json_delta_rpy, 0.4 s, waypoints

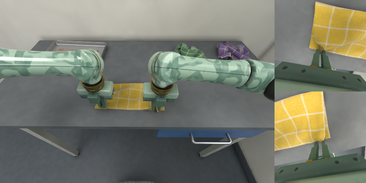R 415 -76 892, 0 0 -100, -5 -100 0, 12. L 428 140 890, 0 0 -100, -6 -100 0, 8. Base. Head 0 52. Camera 160 0 1320, 62 0 -79, 0 -100 0

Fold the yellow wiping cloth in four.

{"right": {"position": {"x": 0.3, "y": -3.3, "z": 2.5}, "grip": 0.26}, "left": {"position": {"x": -0.6, "y": 4.2, "z": 2.9}, "rotation": {"roll": 0.0, "pitch": -0.2, "yaw": 0.0}, "grip": 0.25}, "base": {"forward": 0.1, "left": 0.0, "turn_left": 0.0}, "head": {"pan": 0.1, "tilt": 0.0}}
